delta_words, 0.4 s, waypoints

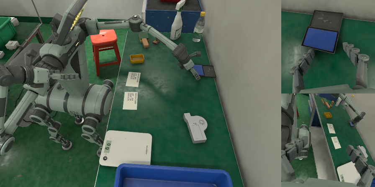R -312 554 597, 54 56 63, 84 -28 -47, 116. L 332 796 873, 53 82 20, 35 0 -94, 91. Camera 812, 0 75 66, 100 0 0

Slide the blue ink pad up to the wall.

R right 0 tipaway 0 L left 6 away 17 tipnear 1 cw 5 tipleft 2 close 1
